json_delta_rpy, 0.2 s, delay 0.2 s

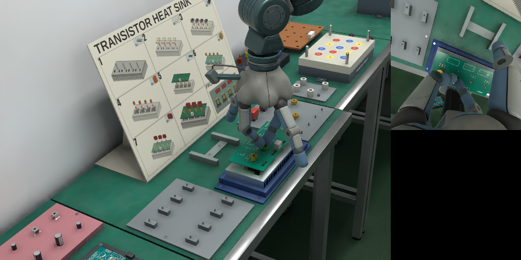R 401 274 83, 0 0 -100, -29 -96 0, 0, tips 0 -9 157, 107 0 151, 0 8 157, -107 0 150. Camera -91 1048 659, 56 -65 -51, -78 -62 -6

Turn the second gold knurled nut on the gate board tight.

{"arm": {"grip": 0.05}}
